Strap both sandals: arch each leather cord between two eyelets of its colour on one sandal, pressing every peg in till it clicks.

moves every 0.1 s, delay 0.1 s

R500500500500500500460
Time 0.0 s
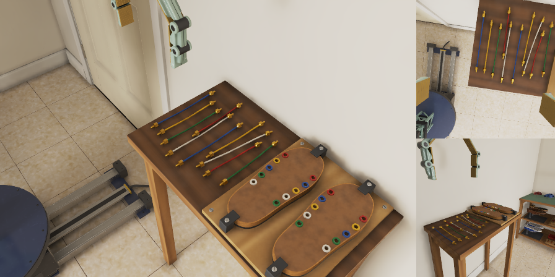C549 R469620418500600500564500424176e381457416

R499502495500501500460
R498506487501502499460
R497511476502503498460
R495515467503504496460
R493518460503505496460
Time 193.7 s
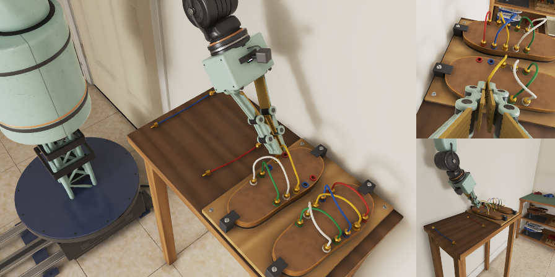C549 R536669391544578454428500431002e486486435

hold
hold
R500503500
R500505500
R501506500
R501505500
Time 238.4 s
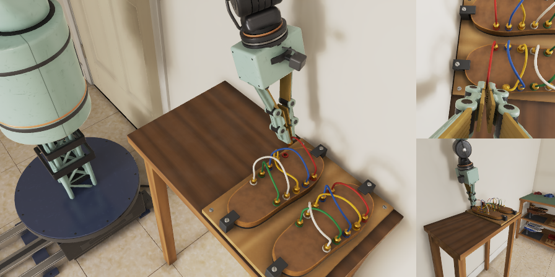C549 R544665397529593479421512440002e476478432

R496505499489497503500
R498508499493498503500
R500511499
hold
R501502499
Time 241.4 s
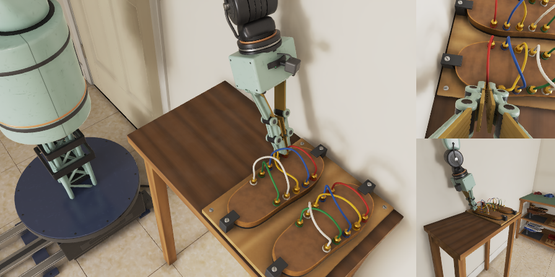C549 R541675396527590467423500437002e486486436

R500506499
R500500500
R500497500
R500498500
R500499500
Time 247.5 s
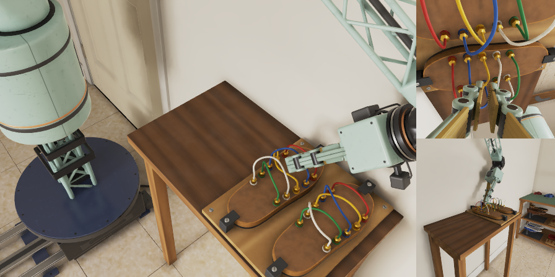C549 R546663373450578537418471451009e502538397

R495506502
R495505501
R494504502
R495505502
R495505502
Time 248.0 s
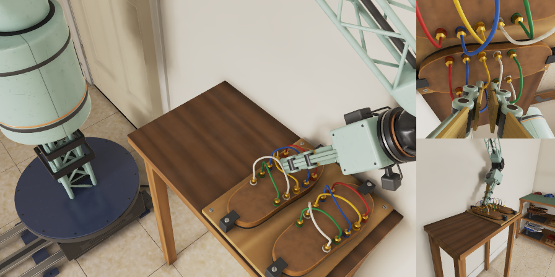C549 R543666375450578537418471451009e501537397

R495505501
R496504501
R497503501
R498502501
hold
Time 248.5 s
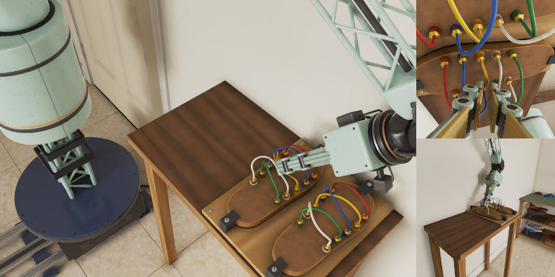C549 R541669375450578537418471451009e501536397

hold
R500500500500500500491
hold
hold
hold
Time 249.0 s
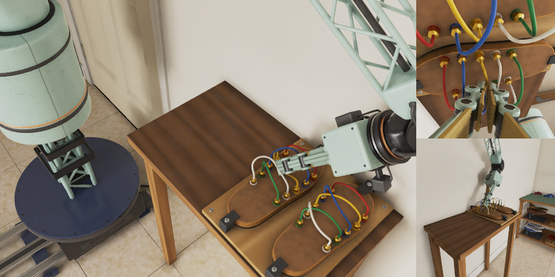C549 R541669375450578537418471451003e501536397

hold
hold
R501499500502501500500
R501498500504502500500
R502496499507503501500
R502495499510504501500
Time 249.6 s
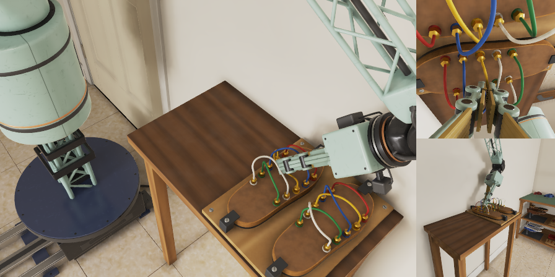C549 R541668375451577540417472452002e501537396

R503494498513504501500
R503493498515505501500
R503493498515505502500
R503495498513505502500
R503496498512504502500
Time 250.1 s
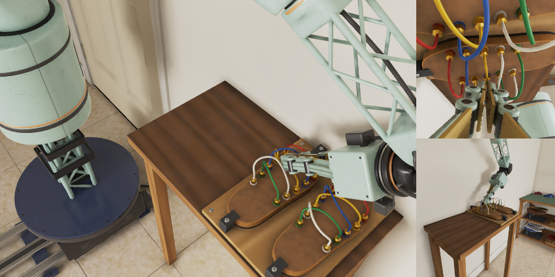C549 R543665374453566558414481452002e500549387

R502497498510503501500
R501498498508502501500
R501498499506502501500
hold
hold
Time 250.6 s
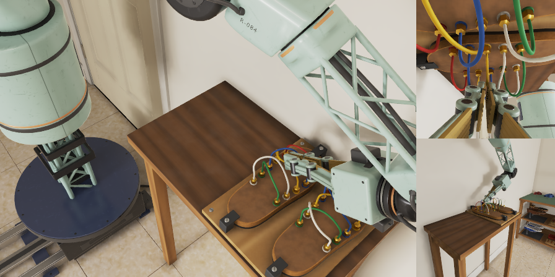C549 R544663373455557568412486454002e499561381

hold
R500500500500500500510
R500500500500500500507
hold
hold
R500499500
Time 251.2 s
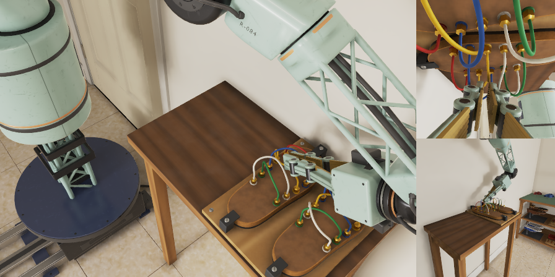C549 R544663373455557569412486454009e499563380

R503494495
R507487490499500499500
R508478487496499496500
R507469489493499492540
R506464491490499490500
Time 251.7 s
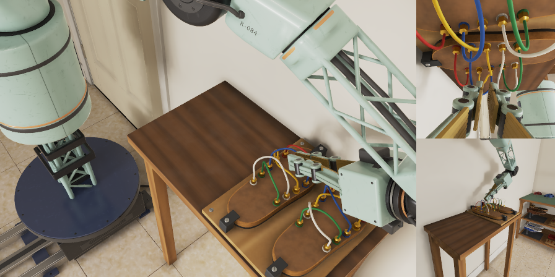C549 R546659370456559567412487454009e498561380

R505465492489499488500
R505468490488498488500
R505470487488499488500
R507476485488499489500
R506482485490499491500
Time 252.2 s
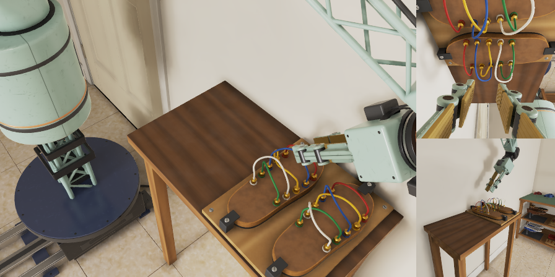C549 R549642365468577555411496454048e491531386

R506488488492500493500
R504492490495500495500
R502494494497500497500
hold
hold
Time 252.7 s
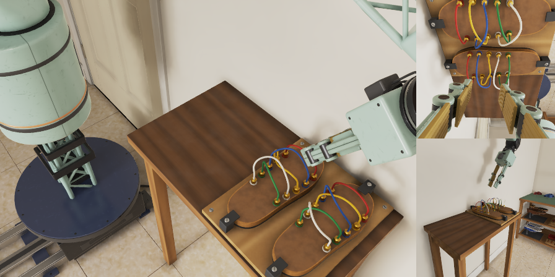C549 R551635359477586545411500454049e485518389

hold
hold
hold
hold
hold
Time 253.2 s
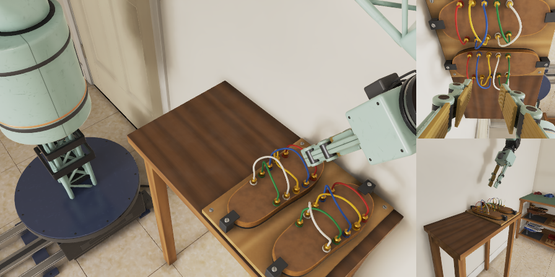C549 R551635359477586545411500454049e485517389

hold
hold
hold
hold
hold
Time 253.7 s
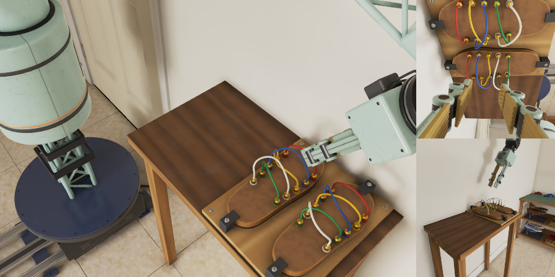C549 R551635359477586545411500454049e485517389

done
